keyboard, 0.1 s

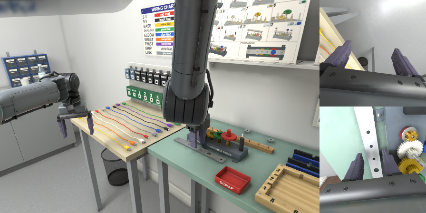R 137 443 738, 0 100 0, 75 1 66, 44. L -351 365 725, 0 100 0, -98 0 -18, 94. Base. Camera 1261, -2 35 94, 100 5 0

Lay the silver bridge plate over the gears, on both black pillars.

R> f6
